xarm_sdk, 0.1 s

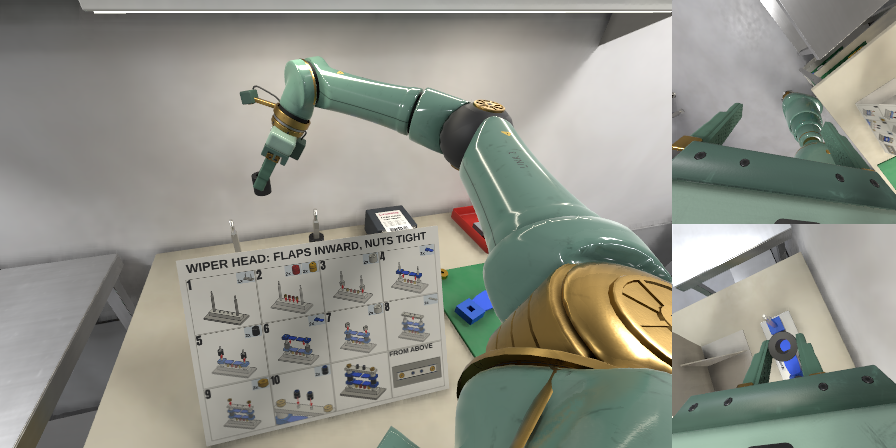R 588 -384 283, 36 35 -86, 69 -72 0, 33. L 425 304 402, 0 0 -100, 0 -100 0, 110. Base. Head -49 35. Camera 106 -66 566, 54 -61 -58, -75 -66 0
right.set_servo_cartesian([588.3, -384.2, 283.0, -179.8, -30.2, 43.6])
right.set_gripper_position(258)
left.set_servo_cartesian([424.7, 303.5, 401.6, -180.0, 0.0, 0.0])
left.set_gripper_position(850)
base.move(0.0, 0.0, 0.0)
head.move(-48.7, 35.5)

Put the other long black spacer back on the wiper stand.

right.set_servo_cartesian([609.1, -334.3, 272.5, -179.8, -30.2, 52.1])
right.set_gripper_position(181)
left.set_servo_cartesian([424.5, 303.5, 401.6, -180.0, 0.0, 0.0])
base.move(0.1, 0.2, 0.0)
head.move(-48.6, 35.5)
